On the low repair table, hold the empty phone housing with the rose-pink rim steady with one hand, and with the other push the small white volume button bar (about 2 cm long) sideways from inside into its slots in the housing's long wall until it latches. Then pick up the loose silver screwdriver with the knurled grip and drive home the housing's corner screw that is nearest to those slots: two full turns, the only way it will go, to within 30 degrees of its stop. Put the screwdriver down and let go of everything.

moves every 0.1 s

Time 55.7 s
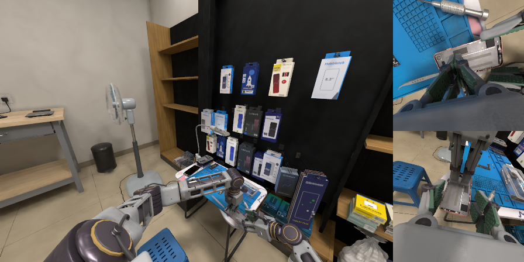C519 R561662373449549571581500558066e580623232 L549664387507600505557500418000e449608352

L500498499
hold
hold
L499498499
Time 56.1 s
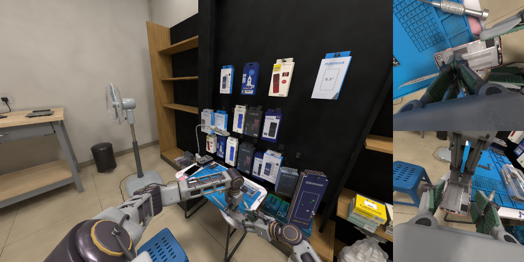C519 R561662373449549571581500559066e580623232 L549664387507600505557500418000e449608352

hold
hold
hold
hold
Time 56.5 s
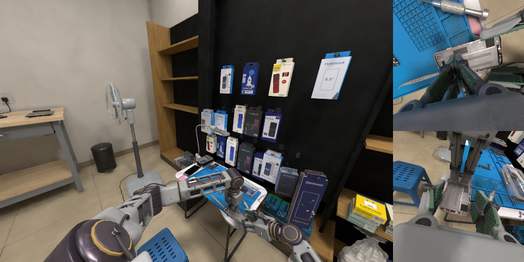C519 R561662373449549571581500559066e580623232 L549664387507600505557500418000e448608353

hold
hold
hold
hold
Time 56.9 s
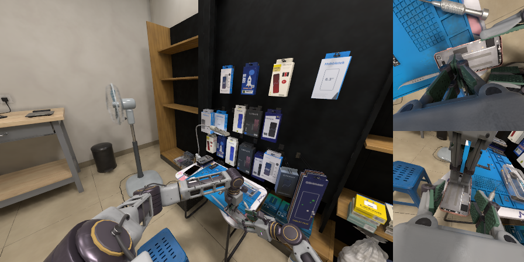C519 R561662373449549571581500559066e580623232 L549664387507600505557500418000e448608353

hold
hold
hold
hold
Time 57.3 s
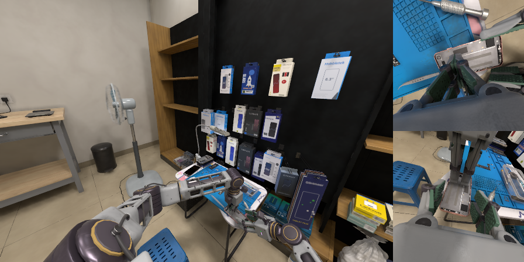C519 R561662373449549571581500559066e580623232 L549664387507600505557500418000e448608353

hold
hold
hold
hold
L500499499
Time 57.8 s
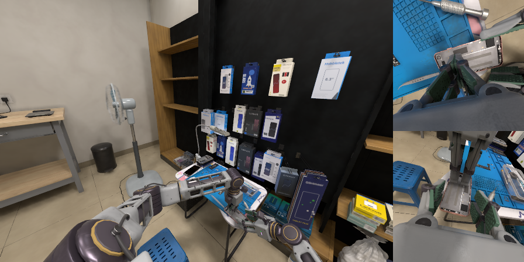C519 R561662373449549571581500559066e580623232 L549664387507600505557500418000e448608353

hold
hold
L499498498
hold
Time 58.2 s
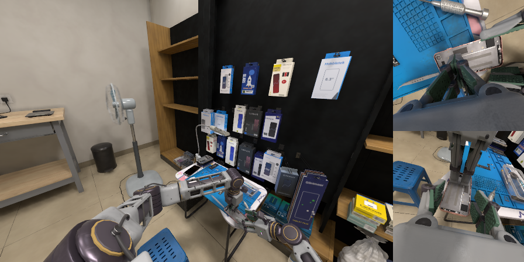C519 R561662372449549571581500559066e580623232 L549664387507600505557500418000e448608352

L500498499
hold
hold
hold
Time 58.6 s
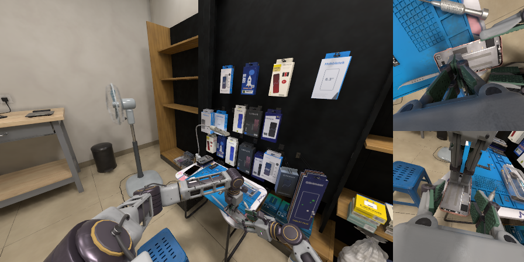C519 R561662372449549571581500559066e580623232 L549664387507600505557500418000e448608352

hold
L499499499
hold
hold
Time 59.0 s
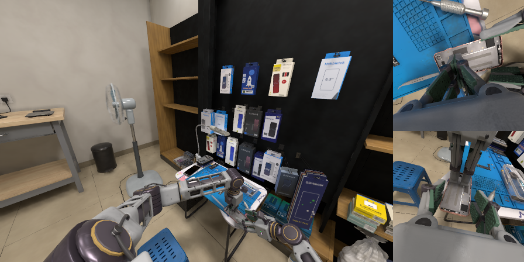C519 R561662373449549571581500559066e580623232 L549664387508600505557500418000e448608352

hold
hold
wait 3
L499498498
hold
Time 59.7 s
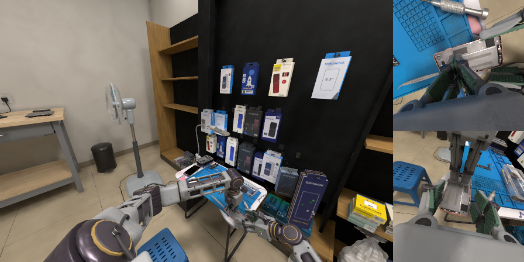C519 R561662372448549570581500559066e580623232 L549664387508600505557500418000e448608352

hold
hold
hold
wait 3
L499499499
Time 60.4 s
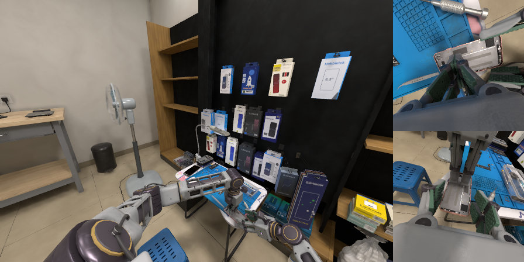C519 R561662372448549570581500559066e580623232 L549664387508600505557500418000e448608352

hold
hold
hold
hold
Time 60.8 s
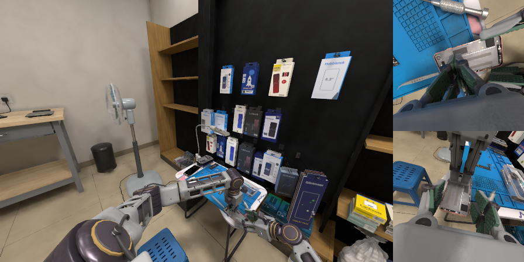C519 R561662372448549570581500559066e580623232 L549664387508600505557500418000e448608352

hold
hold
L498499498
hold
L499499499
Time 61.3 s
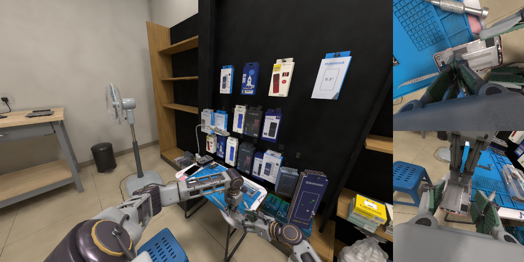C519 R561662372448549570581500559066e580623232 L549664387508600505557500418000e448608352

hold
hold
hold
L499498498
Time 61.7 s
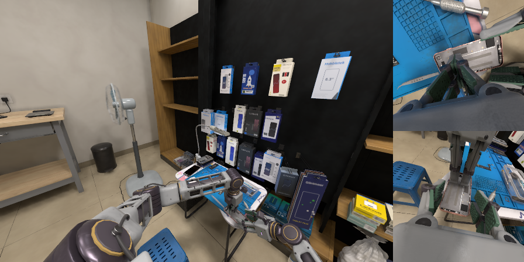C519 R561662372448549570581501559066e580623232 L549664387508600505557500418000e448608352

hold
hold
hold
hold
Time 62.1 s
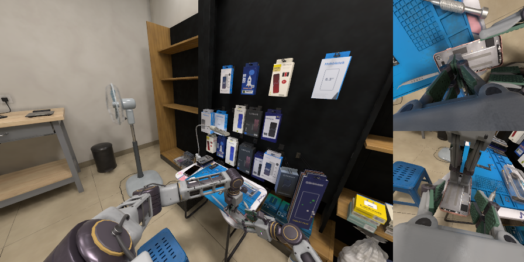C519 R561662372448549570581501559066e580623232 L549664387508600505557500418000e448608352

L499499499
L500499500
hold
L501498500
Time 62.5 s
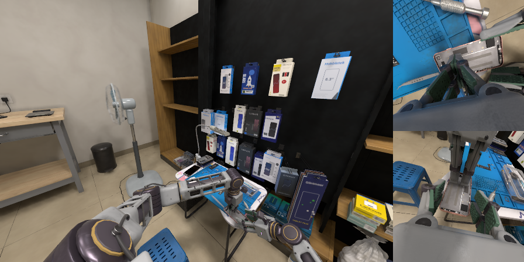C519 R561662373448549570581500559066e580623232 L549664387508600505557500418000e448608352

hold
L501499499
L500499499
hold
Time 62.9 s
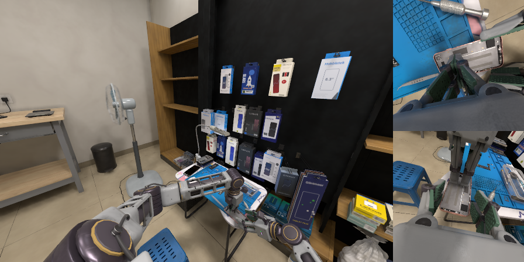C519 R561662373449549571581500559066e580623232 L549664387507600505557500418000e449608352

hold
hold
hold
hold
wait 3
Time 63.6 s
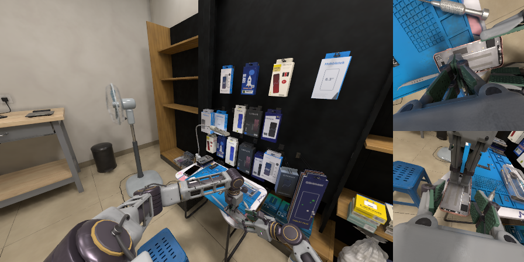C519 R561662373449549571581500559066e580623232 L549664387507600505557500418000e449608352

hold
L500497499
hold
hold
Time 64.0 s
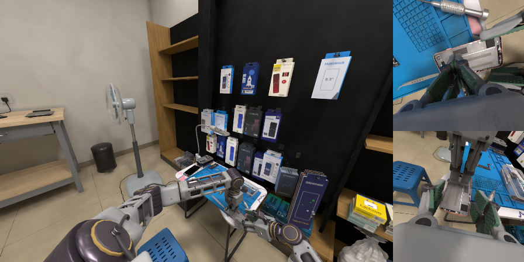C519 R561662373449549571581500559066e580623232 L549664387507600505557500418000e449608352

L499497499
hold
L500498500
L500498499
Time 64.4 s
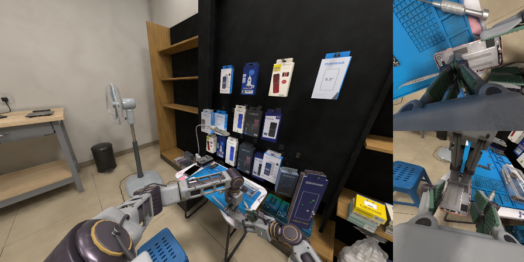C519 R561662373449549571581500558066e580623232 L549664387507600505557500418000e449608352

hold
hold
hold
hold
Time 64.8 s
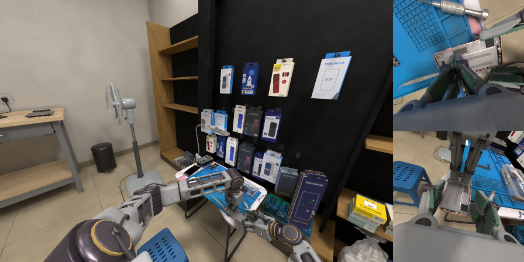C519 R561662373449549571581500558066e580623232 L549664387507600505557500418000e449608352

hold
hold
hold
L500499499500500501500
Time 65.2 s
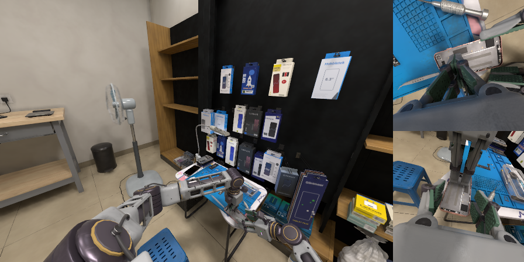C519 R561662373449549571581500559066e580623232 L549664387507600505557500418000e449608352

L500500499499500501500
L500500500499500502500
L499499500499500502500
L499499499
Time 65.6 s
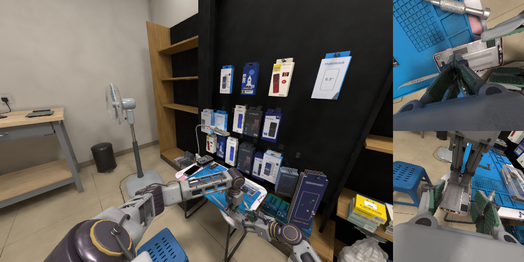C519 R561662373449549571581500559066e580623232 L549664387505600503557500418000e450608353

L500499499499500501500
L500500499
L500499499499500501500
L499499500
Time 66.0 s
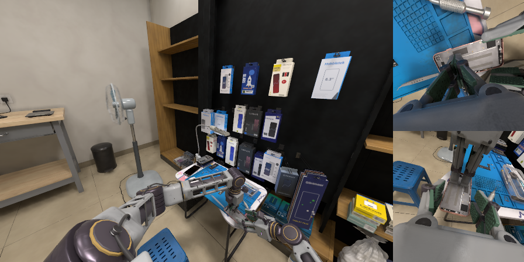C519 R561662373449549571581500559066e580623232 L549665387504600502557499418000e451608353

hold
R500498499
hold
hold
hold
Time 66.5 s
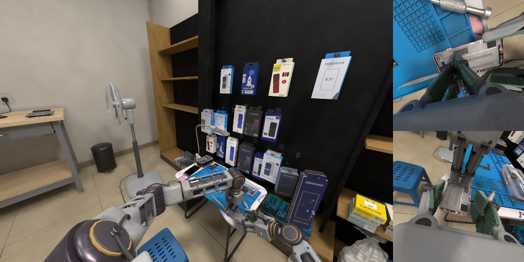C519 R561662373449549571581500559066e580623232 L549665387504600502557499418000e452608353

hold
hold
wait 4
L500498500
hold
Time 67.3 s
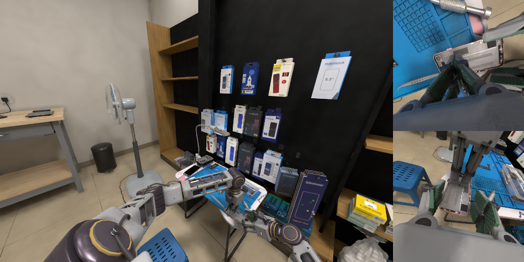C519 R561662373449549571581500558066e580623232 L549665387503600502557499418000e452608353

L500498499
hold
hold
L500497499
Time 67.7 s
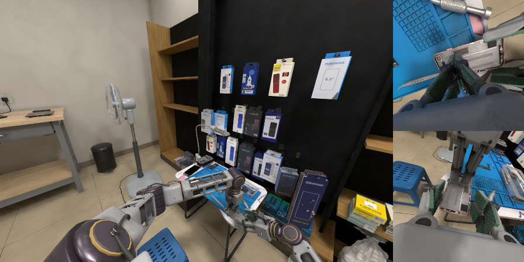C519 R561662373449549571581500559066e580623232 L549665387503600502557499418000e452608353

hold
hold
hold
hold
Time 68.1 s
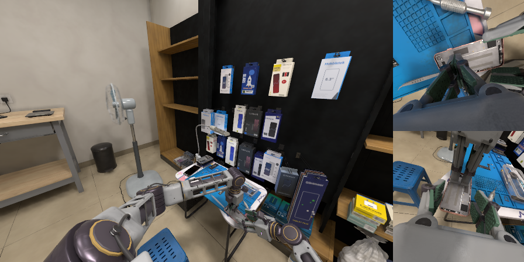C519 R561662373449549571581500558066e580623232 L549664387503600502557499418000e452608353

hold
hold
L499498499
hold
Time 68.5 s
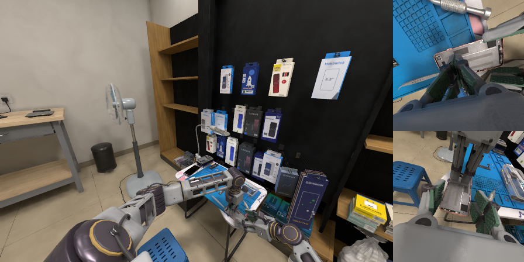C519 R561662373449549571581500558066e580623232 L549664387503600502557499418000e451608353

hold
hold
hold
hold
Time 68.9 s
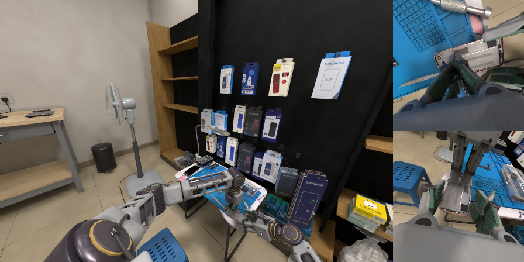C519 R561662373449549571581500559066e580623232 L549664387504600502557499418000e451608353

hold
hold
hold
L500497499
hold
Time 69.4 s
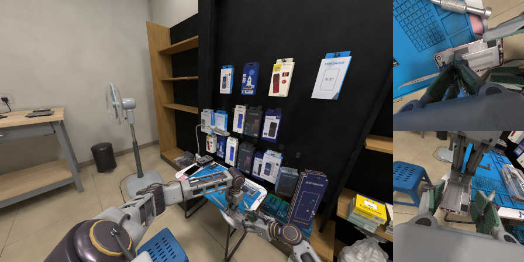C519 R561662373449549571581500559066e580623232 L549664387504600502557499418000e451608353

hold
L499498498
hold
L500498500
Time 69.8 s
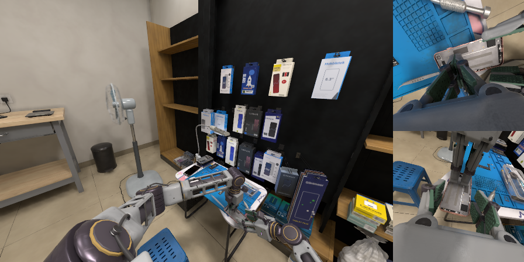C519 R561662372449549571581500559066e580623232 L549664387504600502557499418000e451608353

L500498500
hold
L499498498
hold
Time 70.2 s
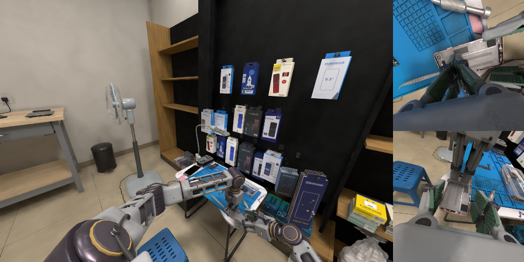C519 R561662372449549571581500558066e580623232 L549664387503600502557499418000e451608353

hold
hold
hold
hold
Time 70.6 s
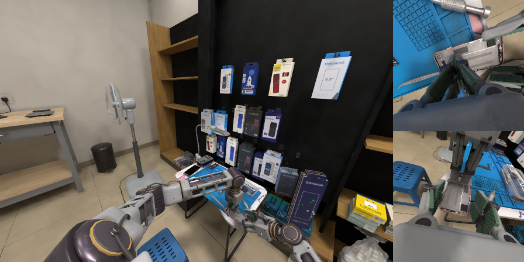C519 R561662372449549571581500559066e580623232 L549664387504600502557499418000e451608353

L499499499
hold
hold
hold
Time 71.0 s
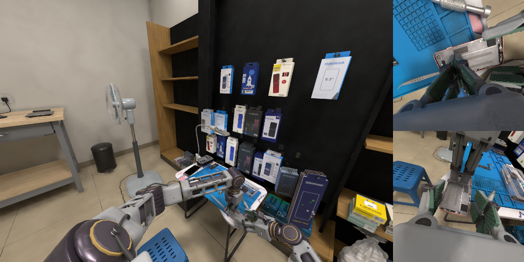C519 R561662373449549571581500559066e580623232 L549664387504600502557499418000e451608353

hold
hold
hold
hold
L499499498
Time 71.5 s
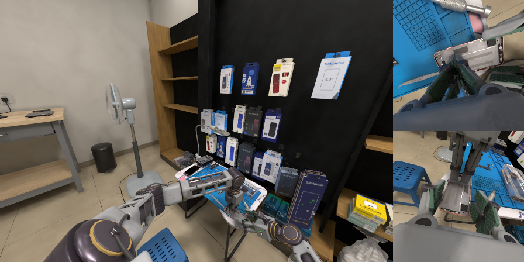C519 R561662372449549571581500559066e580623232 L549664387504600502557499418000e451608353

hold
hold
L500498499
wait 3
L499499499
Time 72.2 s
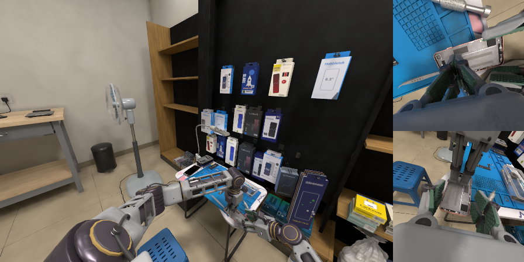C519 R561662372449549571581500559066e580623232 L549664387504600502557499418000e451608353

hold
hold
L500498499
hold
L501498500
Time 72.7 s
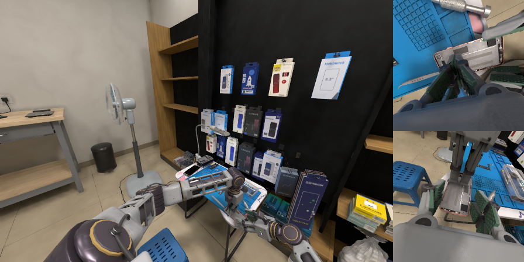C519 R561662372449549571581500559066e580623232 L549664387503600502557499418000e451608353

L502498501
L503498502
L503497501
L502495500
